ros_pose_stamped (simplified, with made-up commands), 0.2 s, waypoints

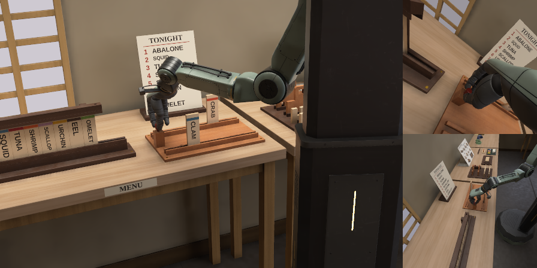R 432 525 83, 4 2 -100, 93 37 5, 8, tips 19 42 148, 28 72 150, 5 65 149, -16 63 146. Camera -1300 333 757, 92 2 -38, 1 -100 -4
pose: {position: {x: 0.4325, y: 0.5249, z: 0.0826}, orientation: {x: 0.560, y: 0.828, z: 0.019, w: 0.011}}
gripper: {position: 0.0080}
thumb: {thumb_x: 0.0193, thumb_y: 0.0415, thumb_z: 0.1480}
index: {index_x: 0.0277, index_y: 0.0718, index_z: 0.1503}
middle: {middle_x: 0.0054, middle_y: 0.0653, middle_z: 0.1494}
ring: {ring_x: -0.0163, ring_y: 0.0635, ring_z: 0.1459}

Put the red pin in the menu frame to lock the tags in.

pose: {position: {x: 0.4325, y: 0.5251, z: 0.1084}, orientation: {x: 0.560, y: 0.828, z: 0.019, w: 0.011}}
gripper: {position: 0.0000}
thumb: {thumb_x: 0.0204, thumb_y: 0.0526, thumb_z: 0.1447}
index: {index_x: 0.0267, index_y: 0.0628, index_z: 0.1473}
middle: {middle_x: 0.0055, middle_y: 0.0643, middle_z: 0.1488}
ring: {ring_x: -0.0163, ring_y: 0.0636, ring_z: 0.1458}
